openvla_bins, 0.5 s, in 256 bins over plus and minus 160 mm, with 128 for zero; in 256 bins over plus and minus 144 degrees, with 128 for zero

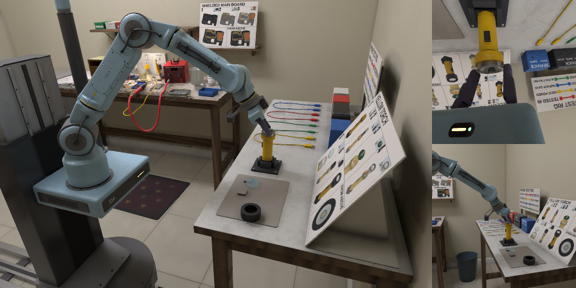R 168 -59 1000, 58 75 31, 8 -43 90, 44. Base. Camera 533, -4 -90 -44

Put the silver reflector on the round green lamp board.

128 128 128 128 128 128 209 128 128 128
